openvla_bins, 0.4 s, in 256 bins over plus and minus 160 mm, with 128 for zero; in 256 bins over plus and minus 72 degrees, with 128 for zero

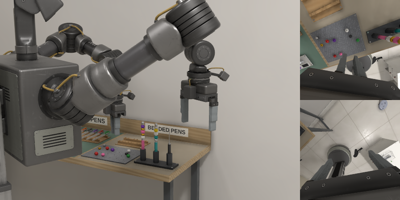R 142 66 1390, 1 98 21, 59 17 -79, 110. L -139 125 1887, 1 98 21, 47 18 -86, 21. Camera 640, -1 -98 -21

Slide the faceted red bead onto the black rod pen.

128 128 128 128 128 128 255 79 165 153 128 85 119 48
